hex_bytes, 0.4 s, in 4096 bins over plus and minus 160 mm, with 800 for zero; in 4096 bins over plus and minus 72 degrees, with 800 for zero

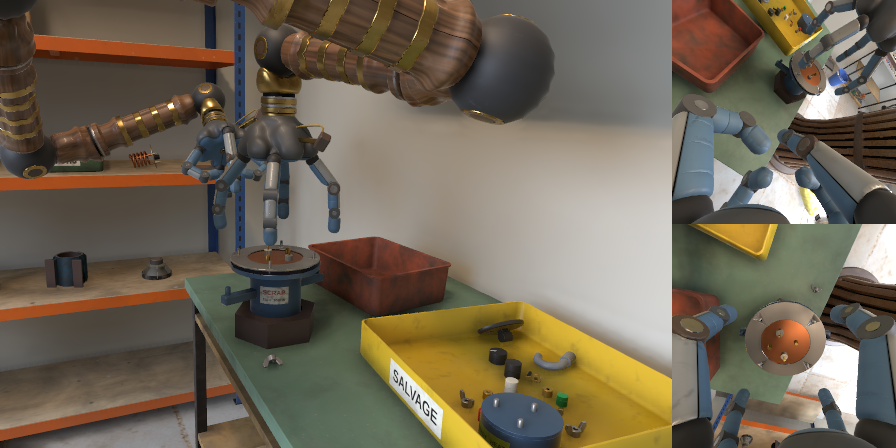R -94 200 890, 0 100 -1, -100 0 1, 174, tips 0 -97 179, 96 0 179, 0 97 179, -97 0 179. L -214 182 1137, 35 65 -68, 29 -76 -58, 14, tips 0 0 178, 34 0 132, 0 -34 132, -34 0 132. Base. Camera 401, 1 22 98, 100 -4 0

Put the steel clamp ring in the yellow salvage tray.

81880D98F7FA7EE84C1B7800800800800800800800800800800800800800800800800800800EDA800800800800800800800800800800800800800800800
